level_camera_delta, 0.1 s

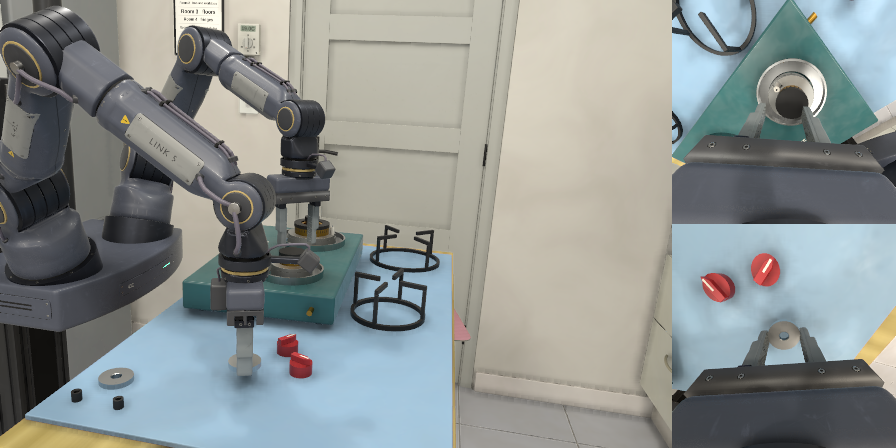R -111 369 682, 0 100 0, 18 0 -98, 44. L -61 275 979, 0 100 0, -86 0 -51, 52. Base. Camera 1274, 1 24 97, 100 -5 0

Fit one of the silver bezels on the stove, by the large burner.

R494471548500500500491 L529494544498500499471 B500500500
